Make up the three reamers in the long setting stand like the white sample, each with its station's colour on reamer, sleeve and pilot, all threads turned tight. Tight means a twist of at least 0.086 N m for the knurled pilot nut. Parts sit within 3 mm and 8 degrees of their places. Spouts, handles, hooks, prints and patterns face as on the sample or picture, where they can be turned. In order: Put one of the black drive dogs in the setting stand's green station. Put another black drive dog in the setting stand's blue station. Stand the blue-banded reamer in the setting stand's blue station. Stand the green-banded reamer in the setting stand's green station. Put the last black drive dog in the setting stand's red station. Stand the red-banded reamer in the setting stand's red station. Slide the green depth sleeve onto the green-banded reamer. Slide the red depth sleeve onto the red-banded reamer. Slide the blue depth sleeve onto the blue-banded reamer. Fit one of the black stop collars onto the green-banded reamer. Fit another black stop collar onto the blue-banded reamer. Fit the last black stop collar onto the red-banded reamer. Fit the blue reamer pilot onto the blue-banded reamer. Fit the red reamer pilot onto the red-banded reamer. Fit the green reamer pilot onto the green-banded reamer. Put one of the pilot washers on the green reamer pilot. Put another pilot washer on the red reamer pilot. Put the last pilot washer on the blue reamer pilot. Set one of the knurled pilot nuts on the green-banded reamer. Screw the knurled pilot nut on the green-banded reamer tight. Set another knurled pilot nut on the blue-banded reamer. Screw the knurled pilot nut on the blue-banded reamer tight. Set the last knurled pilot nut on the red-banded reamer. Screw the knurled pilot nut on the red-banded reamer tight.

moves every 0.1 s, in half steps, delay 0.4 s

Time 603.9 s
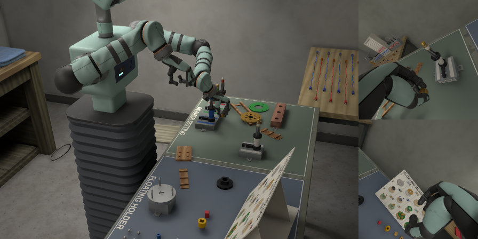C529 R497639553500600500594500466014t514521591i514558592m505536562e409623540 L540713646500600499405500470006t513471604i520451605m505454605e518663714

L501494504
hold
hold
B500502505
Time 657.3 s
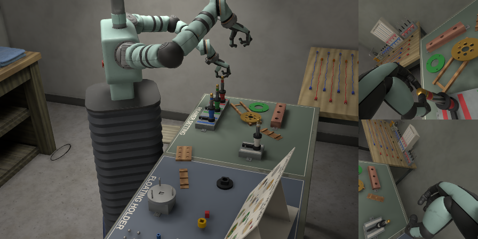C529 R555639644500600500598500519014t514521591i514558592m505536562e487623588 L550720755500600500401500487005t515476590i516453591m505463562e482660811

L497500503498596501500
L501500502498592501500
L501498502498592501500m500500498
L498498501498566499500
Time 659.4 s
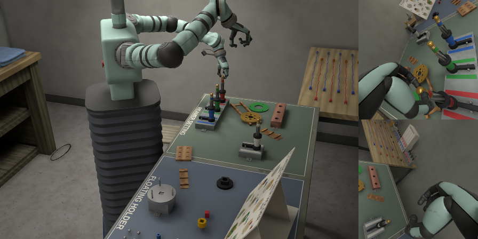C529 R555639644500600500598500519014t514521591i514558592m505536562e487623588 L550720755500600500454500589013t519480591i515447592m505462553e479661813

L496498501502434499500
L494496502500414500500m500500502
L494496500498410501500e499496502
L498496499499408498500
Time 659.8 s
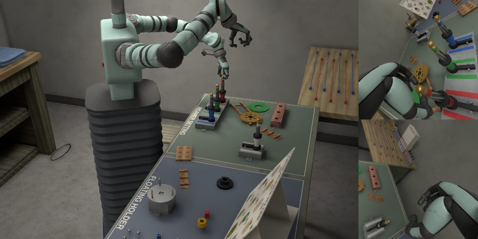C529 R556639644500600500598500519014t514521591i514558592m505536562e487623588 L550720755500600501446499584017t515481590i514440592m505464561e479660814

L502496499501402498500
L502496499499402498500
L501496502499436498500
L499496502501478498500
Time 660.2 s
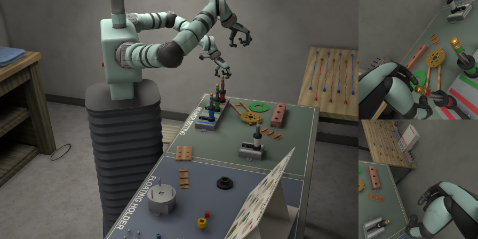C529 R555638644500600500598500519014t514521591i514558592m505536562e487623588 L549720755499600501409499541016t514481590i514440592m505464562e478655816

hold
Lt500498500i500502500
Li500503499m500500499
Li500502500m500499500
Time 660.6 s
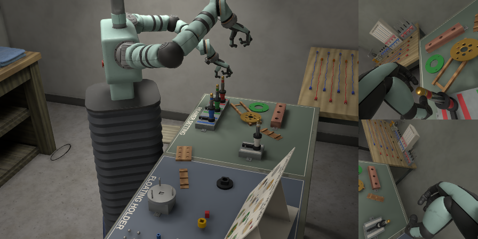C529 R556639644500600500598500519014t514521591i514558592m505536562e487623588 L550720755500600500401500487016t514481590i514440592m505464562e482659811

L498498501t500496500i501505500
hold
Li501505500
Lt500497500i500505500m500501500
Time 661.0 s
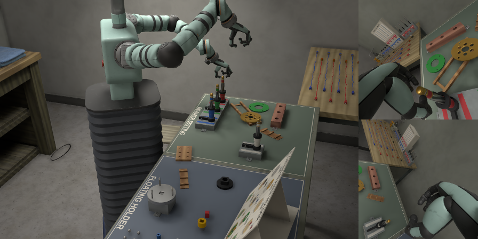C529 R555638644500600500598500519014t514521591i514558592m505536562e487623588 L549720755500600500401501487014t515479590i514443591m505464562e482659811

Li500505500
Lt500498500i500505500
Lt500502500i500501500
Lt500495498i501506497m500500499
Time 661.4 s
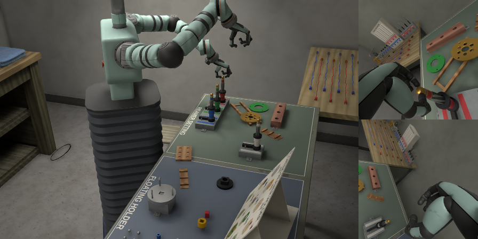C529 R556639644500600500598500519014t514521591i514558592m505536562e487623588 L550720755500600500401500487009t515476590i515447592m505463562e482659811

Lt501488494i502511493m500500497
L498498501500506500500t502484492i503514491
L498498501501546502500m500500497
L496498501501586502500m500500497
L495498503498600501500t501485492i503515491
